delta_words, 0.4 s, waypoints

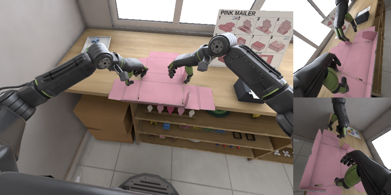R 145 445 443, 0 100 0, -83 0 55, 54, tips 15 13 124, 21 81 126, 4 82 125, -12 82 122, -27 84 109. L -43 458 441, 8 99 9, -78 11 -61, 24, tips 16 -20 106, 16 -74 108, 6 -43 74, -10 -40 66, -22 -39 60. Base. Head 8 53. Camera 1369, 0 80 60, 100 0 0

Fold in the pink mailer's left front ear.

R left 31 down 57 away 8 ccw 16 tipright 2 open 1t500500500i500500500m500500500r500500500l500500500 L left 47 down 17 near 48 tipaway 5 ccw 27 tipright 4 open 1t500500500i500500500m500500500r500500500l500500500 B500500500 E500499
